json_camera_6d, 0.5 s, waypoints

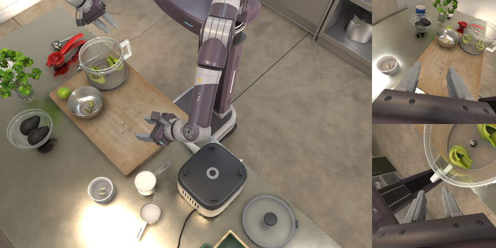R -304 -391 1330, 54 40 74, -83 35 42, 35. L -137 15 1091, -75 -2 66, 41 -79 45, 57. Base. Camera 1189, -1 -49 -87
{"right": {"position": [-0.304, -0.391, 1.330], "rotation": [0.088, 0.844, -0.530, -0.834, 0.353, 0.423], "gripper": 0.035}, "left": {"position": [-0.137, 0.015, 1.091], "rotation": [-0.511, -0.607, -0.609, 0.412, -0.794, 0.446], "gripper": 0.057}, "base": [0.000, 0.000, 0.000]}

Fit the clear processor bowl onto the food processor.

{"right": {"position": [-0.295, -0.414, 1.347], "rotation": [-0.465, 0.885, -0.027, -0.410, -0.189, 0.892], "gripper": 0.035}, "left": {"position": [-0.137, 0.014, 1.091], "rotation": [-0.511, -0.607, -0.609, 0.412, -0.794, 0.446], "gripper": 0.057}, "base": [0.000, 0.000, 0.000]}
